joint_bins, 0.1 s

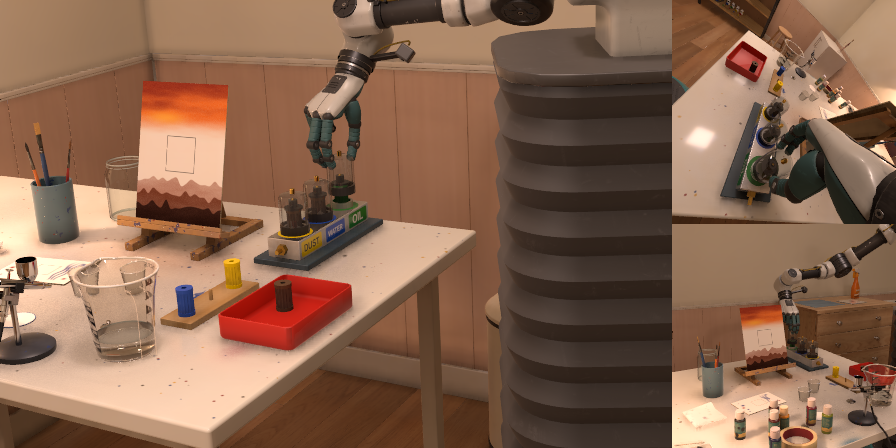R joints 12 51 63 86 -74 -77, 390 -527 861, 0 0 -100, 65 76 0, 39, tips 15 19 124, 24 74 126, 6 74 125, -10 42 56, -22 41 51. Torso joints 446. Base. Camera 205 1306 1338, 10 -95 -31, -99 -9 -6

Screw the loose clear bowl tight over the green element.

142 122 110 120 117 110 65 128 128 128 128 128 128 128 128 128 128 128 128 128 128 128 128 128 128 128
